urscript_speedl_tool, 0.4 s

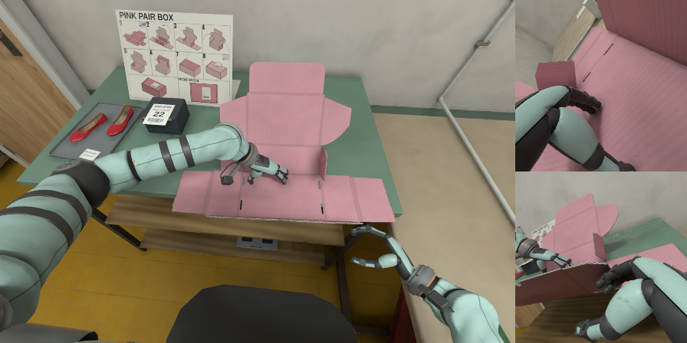R 224 521 163, -92 33 21, 20 -8 98, 50, tips 12 8 105, 17 71 105, 3 71 105. L 24 544 359, 2 100 9, -100 2 0, 81, tips 14 7 102, 18 -89 104, 3 -90 106. Base. Head 6 50. Camera 1407, -1 81 59, 100 1 0

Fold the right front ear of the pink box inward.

speedl(in_tool([-0.014, 0.130, 0.038, -0.08, 0.03, -0.11]), a=5) # right
rq_move(98) # right
set_thumb([0.000, 0.000, 0.000]) # right
set_index([0.000, 0.000, 0.000]) # right
set_middle([0.000, 0.000, 0.000]) # right
speedl(in_tool([0.000, 0.000, 0.000, 0.00, 0.00, 0.00]), a=5) # left
rq_move(0) # left
set_thumb([0.000, 0.000, 0.000]) # left
set_index([0.000, 0.000, 0.000]) # left
set_middle([0.000, 0.000, 0.000]) # left
set_base([0.000, 0.000, 0.000])
set_head([0.00, 0.00])
